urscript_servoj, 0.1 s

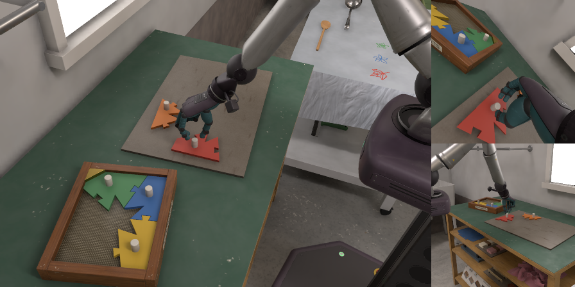R joints 11 55 23 101 -21 -6 -15, 576 136 883, 0 0 -100, 83 56 0, 26, tips 14 26 124, 24 68 125, 6 68 125, -10 40 66, -22 39 60. Torso joints 772. Base. Camera 133 796 1610, 36 -63 -69, -84 -53 5
servoj([0.1853, 0.9610, 0.4090, 1.7703, -0.3653, -0.0992, -0.2598])
rq_move(185)
set_thumb([0.014, 0.026, 0.124])
set_index([0.024, 0.068, 0.125])
set_middle([0.006, 0.068, 0.125])
set_ring([-0.010, 0.040, 0.066])
set_little([-0.022, 0.039, 0.060])
set_torso([0.772])
set_base([0.000, 0.000, 0.0000])

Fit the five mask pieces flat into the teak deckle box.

servoj([0.1831, 0.9640, 0.4060, 1.7715, -0.3646, -0.1033, -0.2591])
set_thumb([0.015, 0.026, 0.124])
set_little([-0.021, 0.039, 0.060])
set_base([0.000, 0.000, 0.0001])
